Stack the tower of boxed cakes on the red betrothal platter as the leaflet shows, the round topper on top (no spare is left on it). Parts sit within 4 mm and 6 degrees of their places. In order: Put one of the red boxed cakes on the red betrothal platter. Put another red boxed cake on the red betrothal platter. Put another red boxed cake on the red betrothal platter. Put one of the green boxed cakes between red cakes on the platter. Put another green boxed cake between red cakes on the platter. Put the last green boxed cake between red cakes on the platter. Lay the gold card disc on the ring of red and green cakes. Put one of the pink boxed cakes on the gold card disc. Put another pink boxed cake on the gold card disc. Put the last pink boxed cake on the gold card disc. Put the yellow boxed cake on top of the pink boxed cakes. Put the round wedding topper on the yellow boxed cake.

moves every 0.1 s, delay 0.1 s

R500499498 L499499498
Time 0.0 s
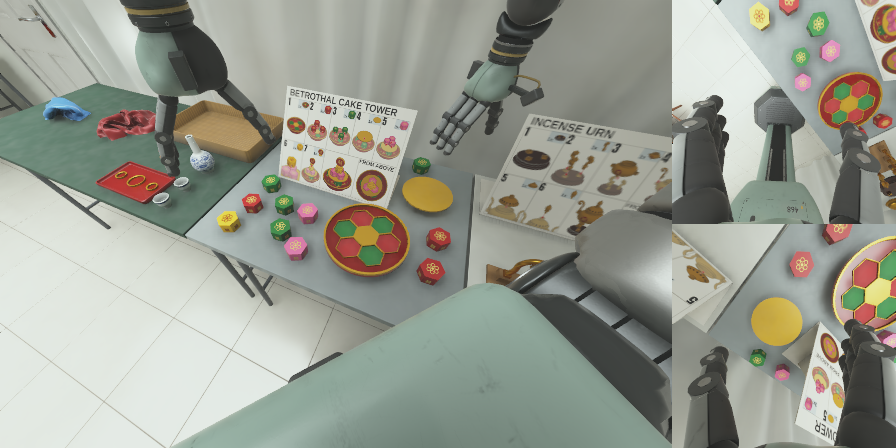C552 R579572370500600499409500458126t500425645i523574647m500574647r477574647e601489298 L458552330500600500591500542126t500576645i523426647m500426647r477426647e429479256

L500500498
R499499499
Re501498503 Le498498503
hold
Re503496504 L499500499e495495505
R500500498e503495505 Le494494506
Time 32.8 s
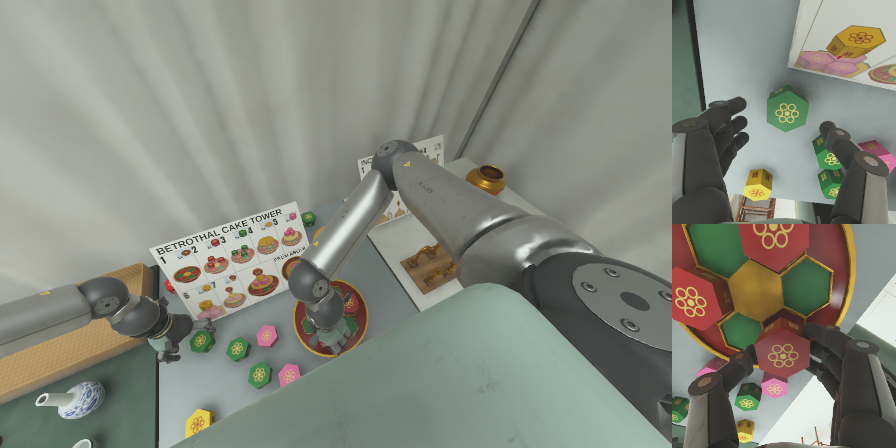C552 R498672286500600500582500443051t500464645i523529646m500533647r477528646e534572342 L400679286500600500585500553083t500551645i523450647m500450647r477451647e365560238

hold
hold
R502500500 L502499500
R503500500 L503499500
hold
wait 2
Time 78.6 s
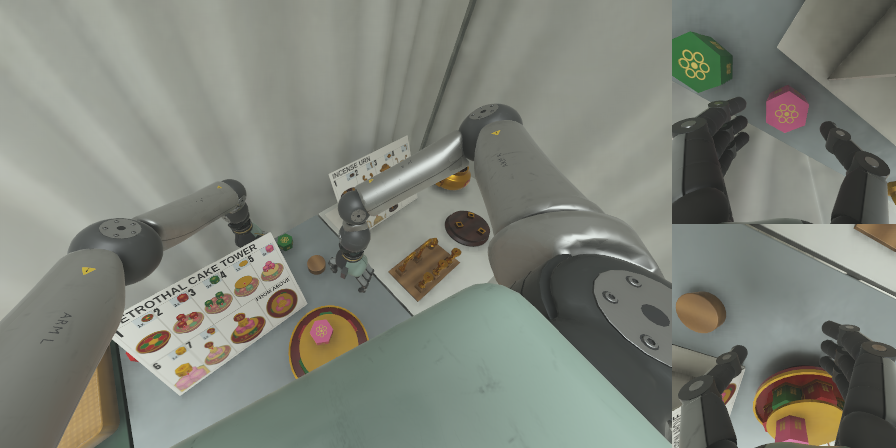C552 R514670327500600500589500455085t500448645i523550647m500550647r477550647e572556344 L431680358500600500464500407084t500551645i523450647m500450647r477451647e424571292

hold
hold
hold
L501499497t500495500i500504500m500502500r500503500
L502500497500501500500t500492500i500507500m500506500r500506500
L502503496t500489500i500510500m500509500r500510500
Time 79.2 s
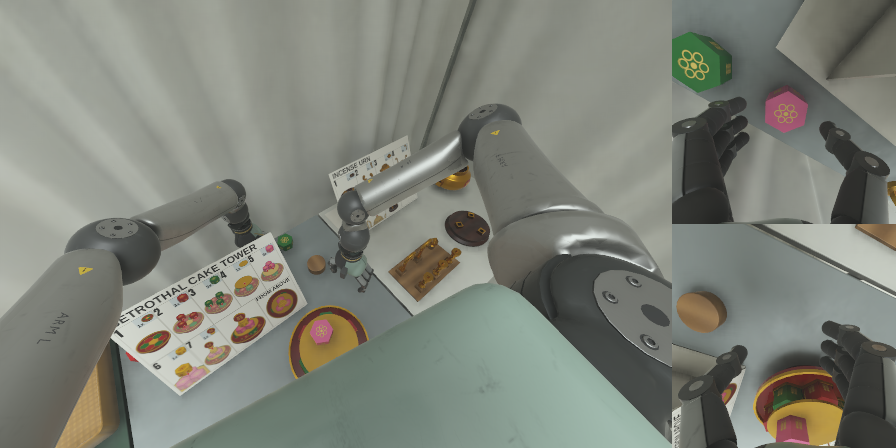C552 R514670327500600500589500455085t500448645i523550647m500550647r477550647e572556344 L431680357500600500464500407081t500550645i523452647m500451647r477452647e423571291

L502507496t500490500i500511500m500511500r500511500
L501512497i500512500m500511500r500512500
L500514498t500494500i500510500m500511500r500510500
L500514498i500505500m500505500r500505500
L500513498t500495500i500504500m500505500r500504500
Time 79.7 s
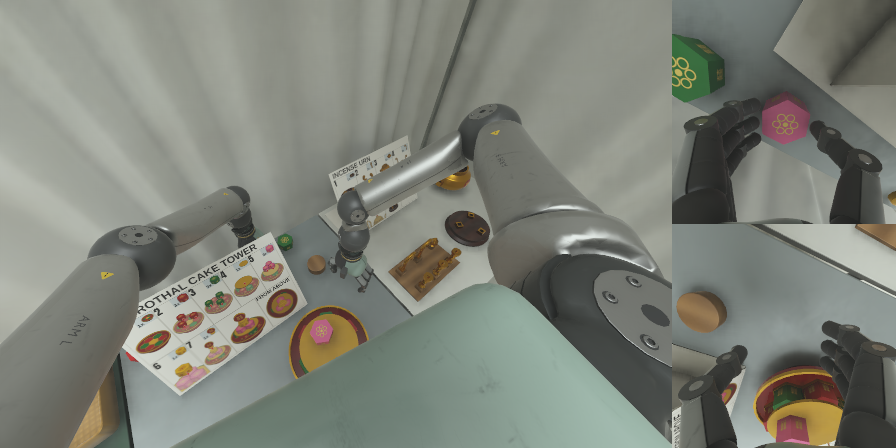C552 R514670327500600500589500455085t500448645i523550647m500550647r477550647e572556344 L431686357500600500463500407055t500539645i523467647m500466647r477467647e427575291

L500510498t500499500i500501500m500501500r500501500
L500506497t500496499i500502499m500503499r500502499
L500502497t500493499i500503499m500504499r500504499
Lt500491499i500504499m500505499
Lm500505499
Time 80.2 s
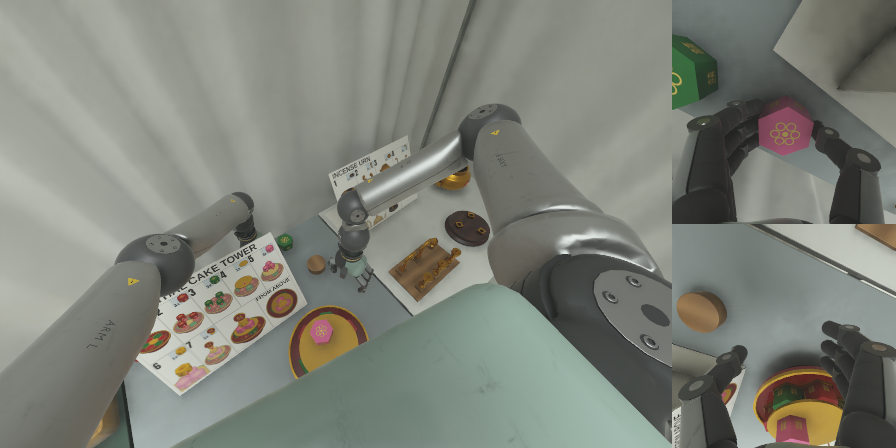C552 R514670327500600500589500455085t500448645i523550647m500550647r477550647e572556344 L432690357500600500463500407052t500537645i523471646m500467647r477468646e432580291

Lt500491499i500503500m500507499r500505499
L500496497r500506499
L500492497
L499481497
L500469497
L499458497e474466501
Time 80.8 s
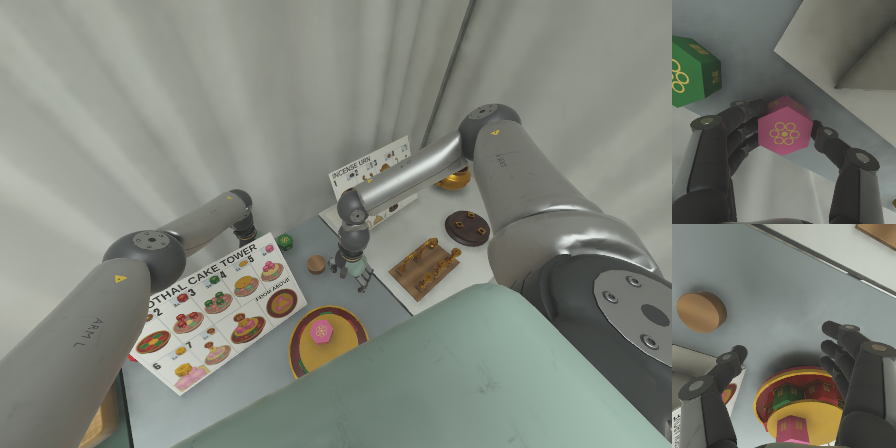C552 R514670327500600500589500455085t500448645i523550647m500550647r477550647e572556344 L432686357500600500463500407051t500536645i523473646m500467647r477468646e428577291

L500453497
L500451498
L500451498
L500452498
L500452498
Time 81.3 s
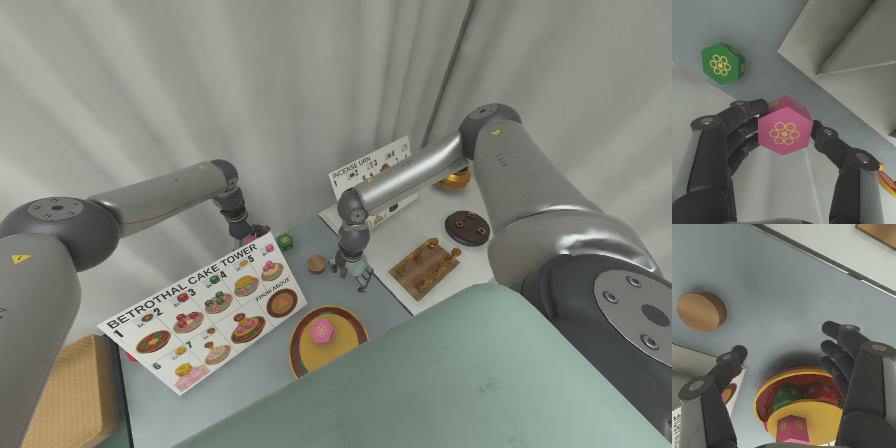C552 R514670327500600500589500455085t500448645i523550647m500550647r477550647e572556344 L432662357500600500463500407051t500536645i523473646m500467647r477469646e415558291

L500452497e496469498
L499451497500500499500
L501452496500502499500e498468496
L504452493500504500500e500465495
L514454482500509500500e498459491
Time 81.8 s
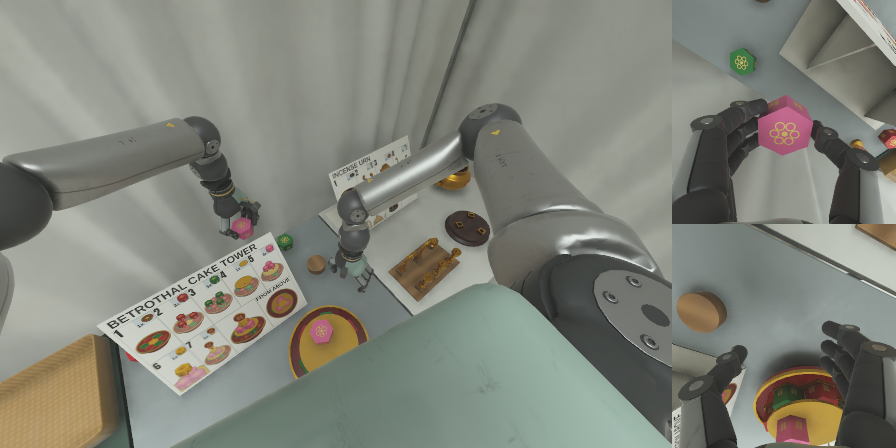C552 R514670327500600500589500455085t500448645i523550647m500550647r477550647e572556344 L432636356500600500462501408051t500536645i523473646m500467647r477469646e410541288

R500499498 L523460469500516500500e493460486
L531471458499522500500e490469484
L537482451499526500500e491480487
L540493448499528500500e493487490
L541501448500529499500e496492494
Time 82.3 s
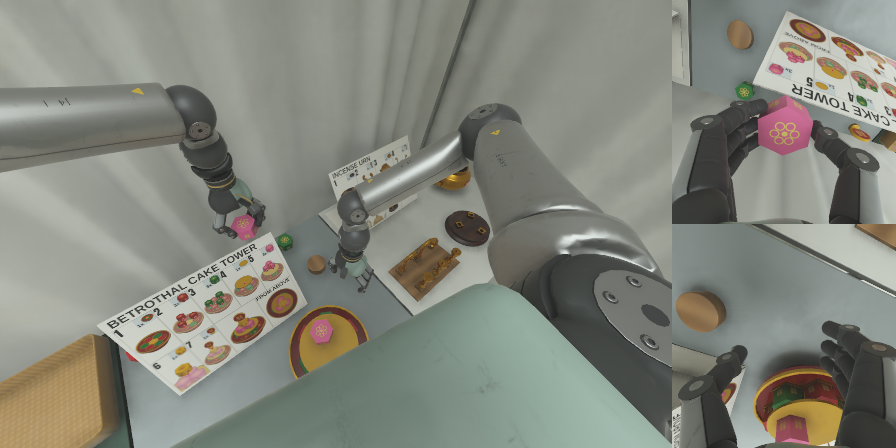C552 R514670327500600500589500455085t500448645i523550647m500550647r477550647e572556345 L445618339499600500434500425051t500536645i523473646m500467647r477469646e405522280

L541510448500529499500e501498500
L540518449499529500500e508504507
L541528448499528500500e513511513
L541534448499528500500e519518518
L540537448499529499500e526520520
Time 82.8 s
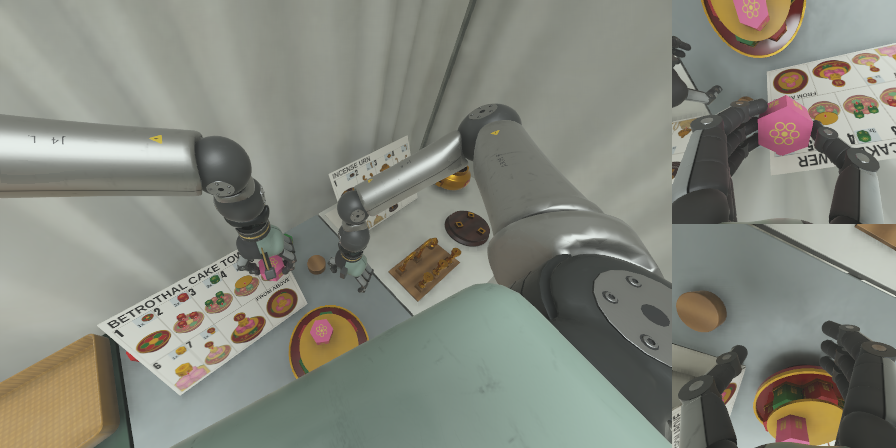C552 R514670327500600500589500455085t500448645i523550647m500550647r477550647e572556345 L467626312499600501405500470051t500536645i523473646m500467647r477469646e407521282

L540538448500529499500
L539537449500528500500e537531523
L538536450500527500500e541536522
L532532458500523499500e539531516
L524527468500517499500
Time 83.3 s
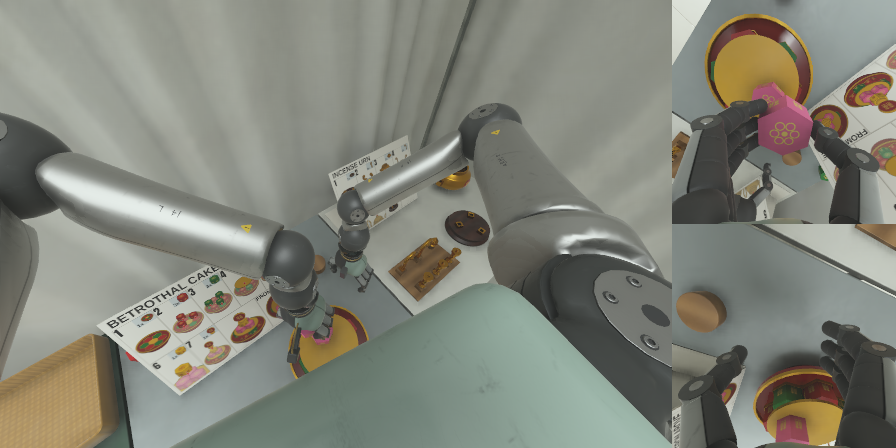C552 R514670327500600500589500455085t500448645i523550647m500550647r477550647e572556345 L488646284500600500403500522051t500536645i523473646m500467647r477469646e426536293

L513517481500510500500
L505508491
hold
hold
hold
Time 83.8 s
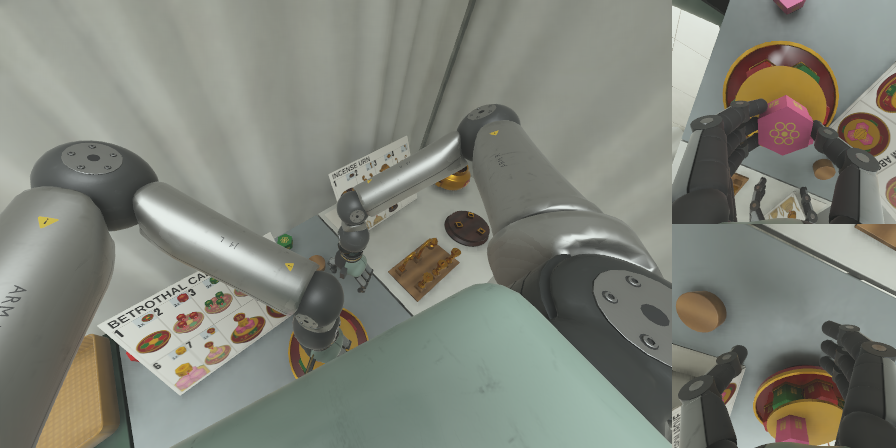C552 R513670327500600500589500455085t500448645i523550647m500550647r477550647e571556345 L495655275500600500408500539051t500536645i523473646m500467647r477469646e437544297

L500500499
L500500498
L500499495
L499499493500501500500
L499499491
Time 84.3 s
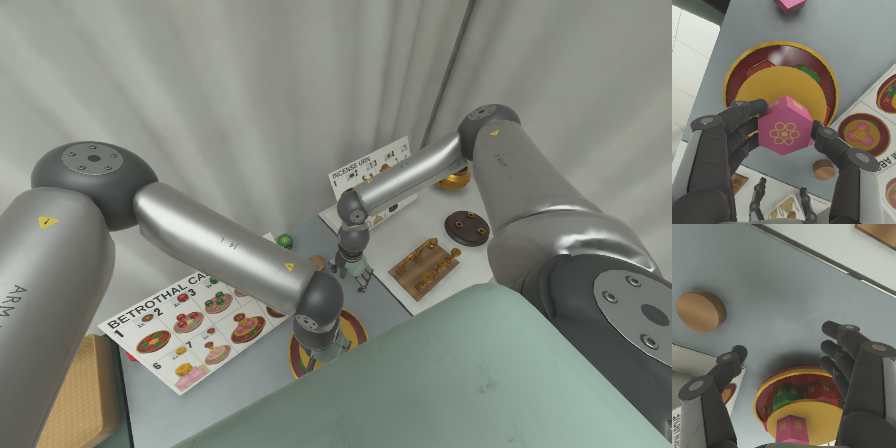C552 R514670327500600500589500455085t500448645i523550647m500550647r477550647e572556345 L495655274500600500408500539051t500536645i523473646m500467647r477469646e437544296

L499500491
L500504494
L500509497e498516500
L500514499e493525501
L499517499e493523501
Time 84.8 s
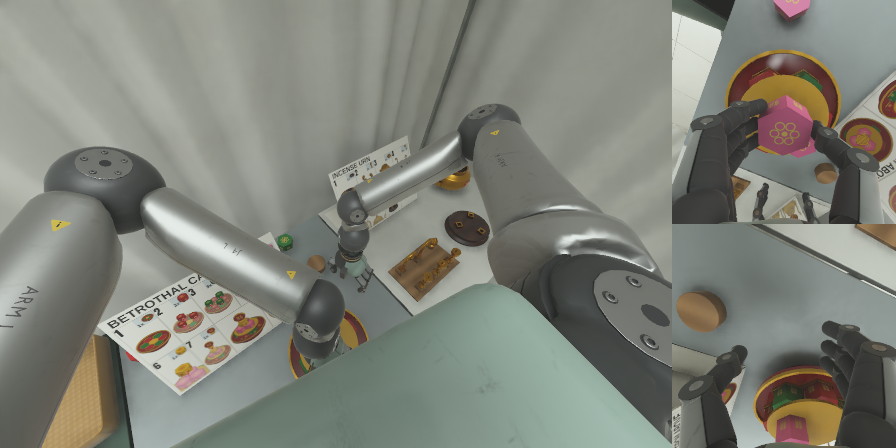C552 R513669327500600500589500455085t500448645i523550647m500550647r477550647e572556345 L495656271500600500408500540051t500536645i523473646m500467647r477469646e438547297

L498518498e498519499
L499517498e496520499
L500512499e495519498
L500508499e494516498
L499503499e495509498
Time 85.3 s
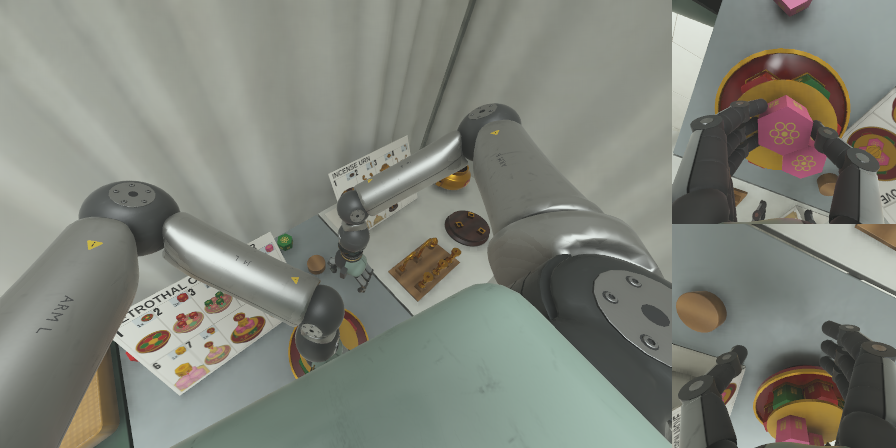C552 R514670327500600500589500455085t500448645i523550647m500550647r477550647e572556345 L495666271500600500408500540051t500536645i523473646m500467647r477469646e436559296

hold
hold
hold
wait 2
L500500499
hold
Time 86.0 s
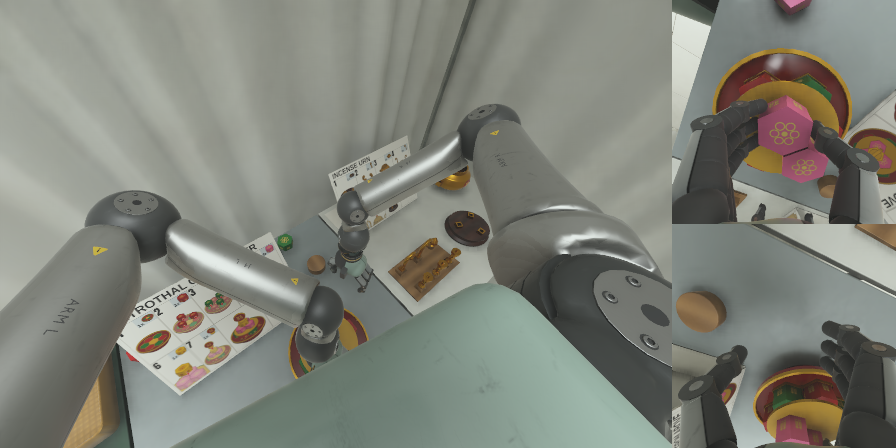C552 R514670327500600500589500455085t500448645i523550647m500550647r477550647e572556345 L495667272500600500408500539051t500536645i523473646m500467647r477469646e435562296

hold
Ri500501500
Rt500497501i500508500m500503501r500508500
Rt500489502i500521498m500511502r500521498
Rt500484502i500542489m500519501r500539492
Rt500482500i500542485m500519499r500540487
Ri500528487m500513498r500528487
Rt500490498i500513492r500513491
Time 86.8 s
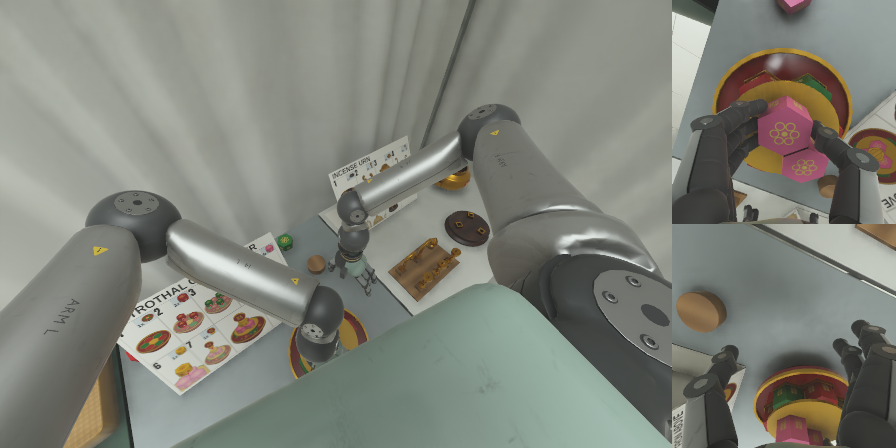C552 R514670327500600500589500455116t500434647i523587640m500568648r477586641e572556345 L495667272500600500408500539051t500536645i523473646m500467647r477469646e435562296

Ri500507494r500506495
Rt500497499r500508493
Lt500494499m500505499r500504500
Ri500504497r500504496 L500500499t500498500m500502500r500501500
Ri500504496r500503497 L500501499t500501500i500499500m500499500r500499500
